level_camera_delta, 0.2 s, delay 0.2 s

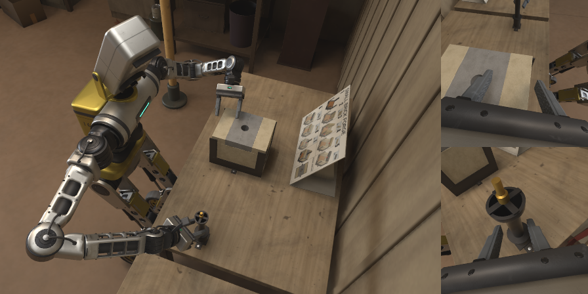R -46 1075 506, 61 60 52, 65 0 -76, 44. L 59 967 956, -13 64 -75, -94 17 31, 77. Base. Camera 1193, 3 78 63, 100 -3 0

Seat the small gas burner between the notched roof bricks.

R517512514500500500494 L569480507501468508500 B500500500
